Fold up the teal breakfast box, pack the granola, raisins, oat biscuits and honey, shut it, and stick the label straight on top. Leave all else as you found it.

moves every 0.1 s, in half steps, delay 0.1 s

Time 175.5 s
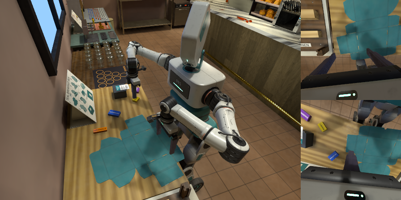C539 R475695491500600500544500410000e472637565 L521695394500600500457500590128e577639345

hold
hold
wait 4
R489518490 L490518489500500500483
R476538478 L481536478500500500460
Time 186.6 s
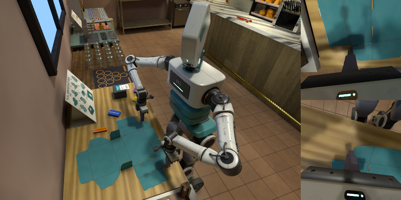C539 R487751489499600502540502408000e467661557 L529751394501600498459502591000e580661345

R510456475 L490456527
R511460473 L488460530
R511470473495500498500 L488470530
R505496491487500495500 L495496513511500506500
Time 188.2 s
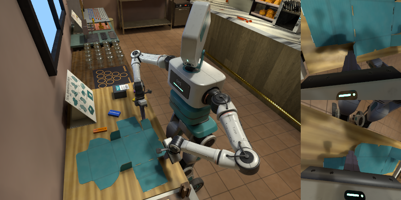C539 R491742480514594469538466414000e476659573 L525742404487594531462466586000e594658343

R526490446 L477490555
R523508445 L475506556
R522522448 L475520551
R519536456 L479534545
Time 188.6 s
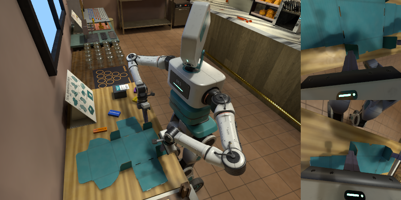C539 R496740468514594469538466414000e469660560 L519740415487594531462466586000e581660344

R516546464 L484544536
R510548475 L490548525
R507538486 L493538514
R502498499 L499498503
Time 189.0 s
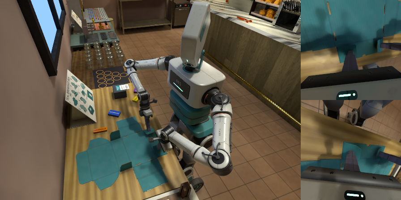C539 R500749460514594469538466414000e466667549 L516749423487594531462466586000e572666347

R498460505 L501466497
R496432506503500501500 L501434493497500499500
R498418505508500503500e488446488 L504416494492500497500
R499426503509500505500 L503426496492500497500
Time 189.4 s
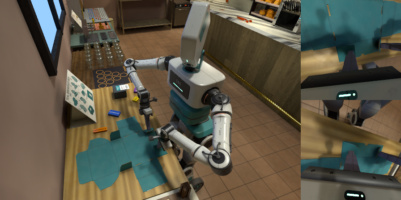C539 R500742460513594469538467414000e466663550 L516742423487594530462467586000e572663347

R498444501508500503500 L500446500494500496500
R500472500 L500470500
R500492500
hold
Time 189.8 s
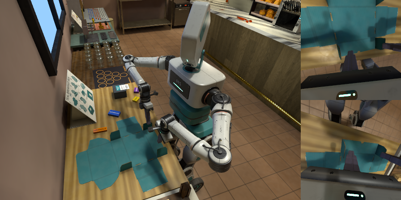C539 R499730461511596475539472412000e464655547 L516730423489596525461472588000e570657346

R500500500
hold
hold
hold
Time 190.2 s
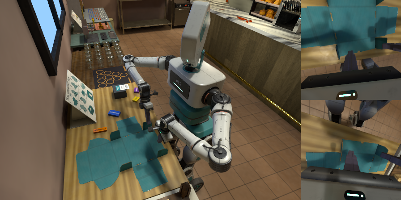C539 R499730461511596475539472412000e464655547 L516730423489596526461472588000e570657346

R496500502501500502500 L498500496497500499500
R478500506504500503500 L492500477495500498500
R458500513508500503500 L484500457495502498500
R433500522511502504500 L476500430491502495500
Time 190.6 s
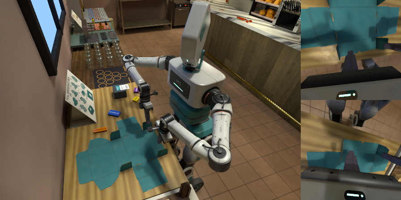C539 R498730461510596476539474412000e464655547 L515730421490597524461474588000e569657346

R420500531514502507500 L472500412487502495500e513478494
R417504544514502507500 L476502405487502495500
R422510554513500505500 L485508401487500495500
R428516563511500506500 L495514401487500495500
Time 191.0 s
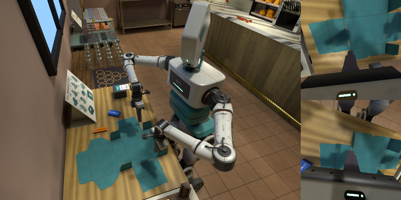C539 R481730468506599485539483409000e465652552 L510730403493598516462482591000e573653345

R435520568511500506500 L502518400489500494500
R436522570511500504500e517494545 L504522401489500496500
R436522570509500505500e518496538 L505522403489500496500
R437522569509502505500e518498538 L507522402489500496500
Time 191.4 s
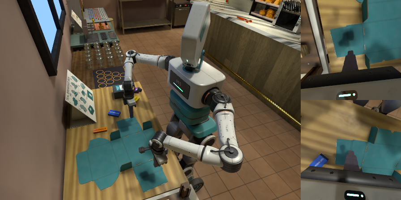C539 R466734483504600493539492408000e468652561 L510734381497600508461491592000e579654344

R441526567509502505500 L506526404489500496500
R453544551508500503500 L505546425492500497500
R471562531505500502500 L503562450493500499500e496512502
R487560515504500503500 L502562477
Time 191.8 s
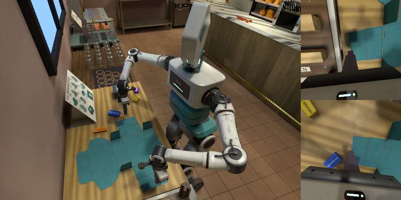C539 R454741496501600499539498408000e471653567 L511741361500600502461498592000e582655344

R495544504 L499546494
R500524500 L500524500
L498506501
hold
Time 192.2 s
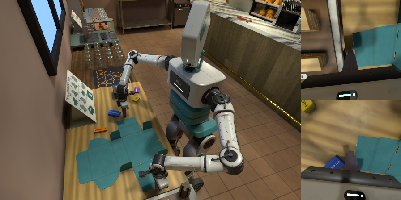C539 R452751498500600500539500408000e471656566 L511751358500600500461500592000e581658344

hold
L500500500
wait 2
R504506494 L499506503
R507512490 L497512508
R507510486 L495510513
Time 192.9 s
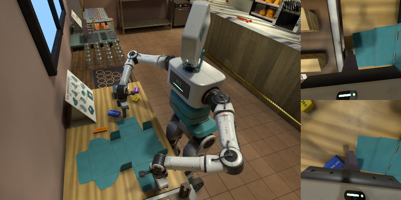C539 R452751498500600500539500408000e471656565 L511751358500600500461500592000e581658344

R506504484 L495504513
R505502487 L496502511
R506498489 L496498511
R505486487 L496486511
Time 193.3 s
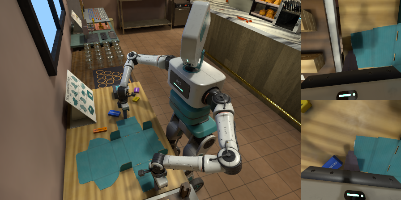C539 R453752496499600501538501408000e470657563 L511752360500600499461501592000e579659344

R505472487 L494472511
R508460483 L492460517
R509454481 L491454519
R510454478 L490456525
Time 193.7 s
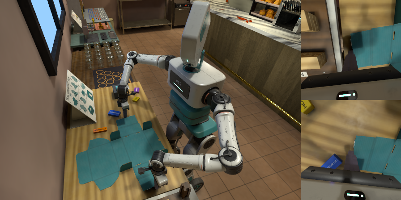C539 R453747495499600502539502408000e470655564 L511747360500600498461502592000e580657344

R510458475 L490458525
R510462473 L488462526
R508472479 L490472522
R499500498 L499500503
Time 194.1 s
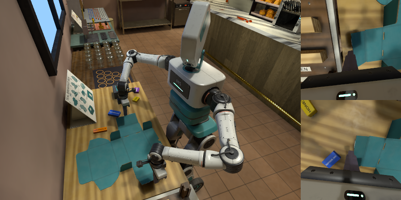C539 R455738492500600501539501408000e469652562 L509738364500600499461501592000e579654344

R491530519 L509530481
R489550527 L511550473
R490556525 L510556475
R493554519 L508556483
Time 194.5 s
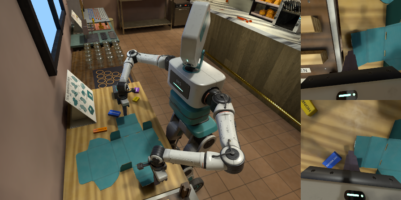C539 R454742494500600501539501408000e470654564 L510742361500600499461500592000e581656344

R496546511 L505548491e490508502
R500528500 L500528500e492504502
R503510492 L496508506
R504500489 L496500511
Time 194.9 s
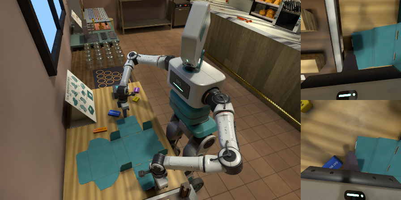C539 R453752497500600500539500408000e470658565 L511752359500600500461500592000e580658344

R506496489 L496496511
R505480487 L495480513
R506460484496498497500 L494460516503500501500
R509442476492500497500e501474506 L490442522508500503500
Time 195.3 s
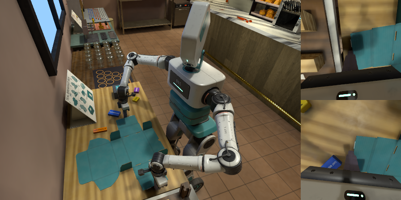C539 R454751495500600501539501408000e470657563 L510751361500600499461501592000e579658344

R512432470487500495500 L487432528513500505500
R516428464484500494500 L484430536516500506500
R520432458483500492500 L481432544516500506500
R521438450486500493500 L479436550514500507500
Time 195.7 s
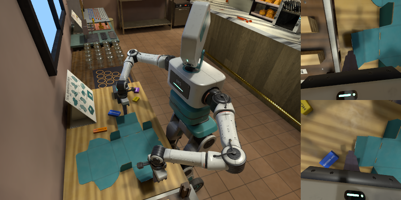C539 R456737490503600493539493408000e471652566 L508737366497600507461492592000e581654344

R523444445489500494500 L476444553511500506500
R525450440492500497500 L476452558508500503500
R525458440 L473458561
R526468437e478482448 L472468564e457484507
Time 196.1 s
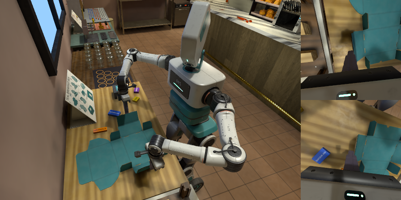C539 R461724478506599485538483409000e469649562 L503724378494599515461484591000e579651344

R528474432e479482441 L471474566e451482510
R529484431e480488434 L471484569
R529492431497500499500 L471492569503500501500
R529504429495500498500 L471504569505500502500
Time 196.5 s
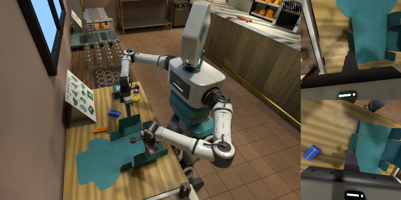C539 R467718464506599485538483409000e464646549 L497718392494599515461483591000e568648347

R529516429491500495500 L471516569509500505500
R528530432483500492500 L471530566517500508500
R525542440476500491500 L473540561522500510500
R520542453478500490500 L479542550522500510500
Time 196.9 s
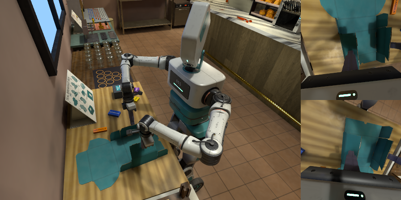C539 R473721448510597478538476411000e462649538 L491721407491597522462476589000e559651350

R513534467484500494500 L487534533517500508500
R500504496498500501500 L498506501501500502500
R489474527511500506500 L511476471487500495500
R476454558522500510500 L523454445478500490500
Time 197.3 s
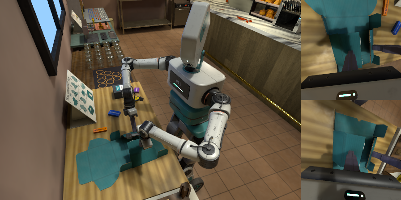C539 R476727442513594468537466414000e462655538 L488727414486594532463466586000e559657350

R467450580525500510500e504446522 L532448423475500490500e515452491
R461460591521500508500 L539460409481500491500e537460485
R460476598515500504500 L543476403486500493500
R460494598508500503500 L542494401
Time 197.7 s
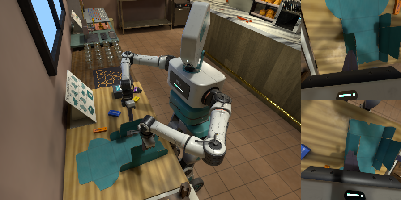C539 R469717458507598483538482409000e463645544 L494718398493598516461482591000e563648348

R462504593 L538504407496500497500
R469508574 L532508427
R478508552 L521508450
R489506527 L511506473
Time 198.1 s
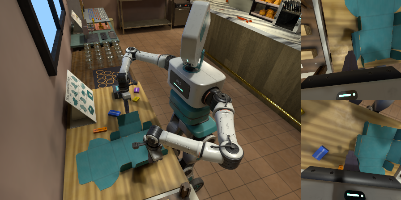C539 R461717477505599486538485409000e468646561 L503717379495599513461486591000e577648344

hold
hold
hold
hold
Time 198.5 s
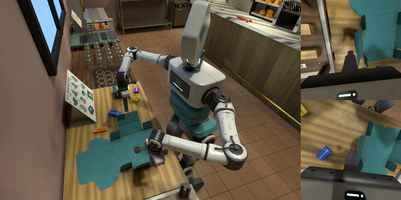C539 R460718481505599487538485409000e469646563 L504718375495599513461486591000e579649344

R492492497502510499510 L504486505497500499500
R482484495502520499509 L508472512492500497500
R475478494502528499500 L511464528489500496500
R472478493504536498510 L514466544491500495500
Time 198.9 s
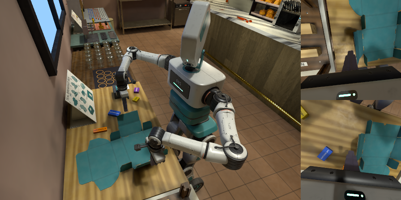C539 R458716480505599487532486406001e469646562 L505715377496599510461489591000e579647344

R473482489504538498500 L514480558492500497500
R474488483502538499507 L510496568494500496500e462488509
R477494480502538499500 L509502575496500495500e453486513
R479498479504538498505 L507504576496500497500
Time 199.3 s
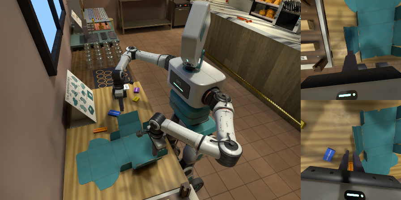C539 R452712477503599488504488401016e467644559 L508710389498600503461496592000e572644346

R479500479504538498500e490490469 L507504576496500497500
R480502476502538499504 L508508574497500499500
R482504475502538499500 L506514574
R482504475502538499505 L504518575500500500500
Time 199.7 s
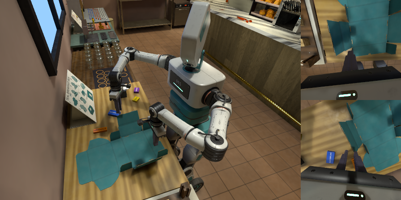C539 R448712473501599490475491404025e465642552 L509712405500600500461500592000e560642350

R480504476502538499500 L502520574
R481504478502538499505 L500522575
R481504478504536498500 L499522573
R482504475504536498504 L501522572
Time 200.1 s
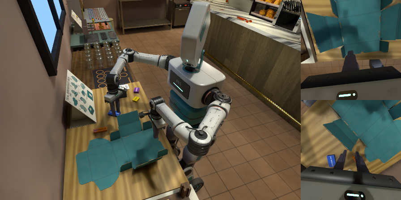C539 R443713467500600492448493415035e463642545 L510716422500600499461500592000e547644357

R484504475502538499500 L502522574e445504548
R484506475502538499505 L502522574
R485508474502538499500 L501520572
R488512470502538499504 L501522572
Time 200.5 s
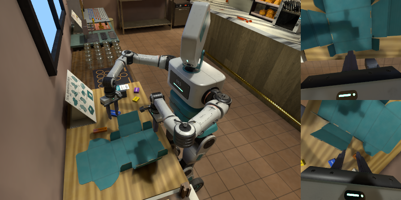C539 R440714462499600494426496433044e462642537 L510721438500600499461500592000e535645368

R492518464503538501500 L499522573
R497522461503538501505 L500522575
R501526460502538499500 L502522574
R503530459502536499504e501508446 L501522572
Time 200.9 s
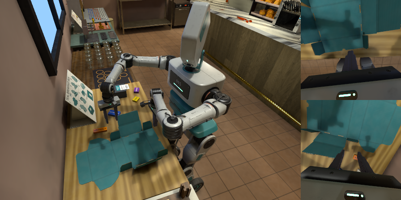C539 R438718454499600497409497458053e462644528 L510726455500600499461501592000e524649382

R504532456502536499500 L501530568
R504534456502538499504 L499540560
R505552463502534499500 L497550541
R503568470502528499500 L496554524
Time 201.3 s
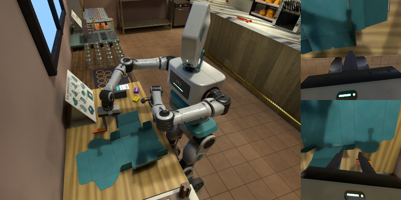C539 R439725445500600499401500485061e463647516 L510733469500600499461501592000e518654396

R505566482500516500500 L497546512
R504552494 L496532506
R501530502 L499516503
hold
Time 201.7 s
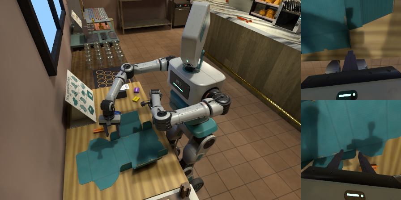C539 R440738441500600500400500499061e464654510 L510742473500600500461500592000e517659400

R500500500500500500500
hold
hold
R509500505 L489500496
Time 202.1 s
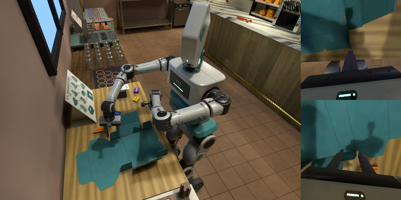C539 R440740441500600500400500499061e464655510 L510743473500600500461500592000e517660400

R519498509 L481498491
R525488510 L475486490498500505500
R529480511 L470476488494500511500
R533478513 L465472486490500520500
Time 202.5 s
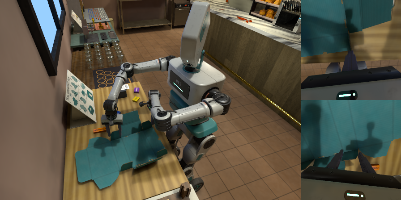C539 R443737442499600499400499499062e463653513 L507741472498600499461500592000e517659399

R536482516 L458472482489500527500
R539484517 L454476477488498530500
R541488516 L451482475486498531500
R543492515 L448490474486498531500
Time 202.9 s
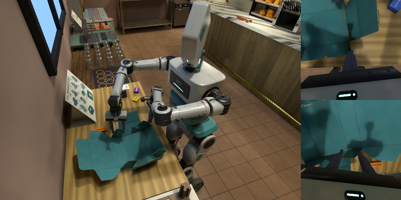C539 R449732445498600499400498498062e462650518 L500735469480598492461499592000e516652401

R545496516 L450496473486500531500
R543502515 L452500474486500531500
R541506516 L456500477486498531500
R539510517502492495500 L458502480486498531500
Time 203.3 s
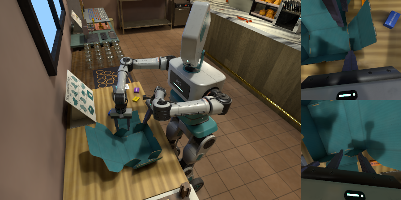C539 R457730448498600499400498498062e462648521 L491732465459590483461500592000e516647405

R532512516502484495500 L460506481486500531500
R526514517503474496500e500496509 L466510483489500523500
R524514518503466496500 L472512487493500514500
R522516518502464495500 L482512491496500506500
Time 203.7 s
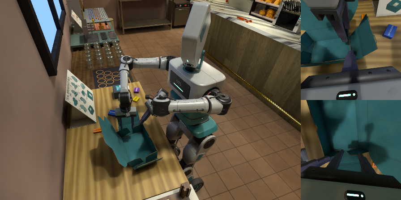C539 R463731451498600499401498484061e462647524 L483731462442578476461500592000e515646411

R520518519502466495500 L485512492
R522524518503474496500
R525528515501484497500
R516524510
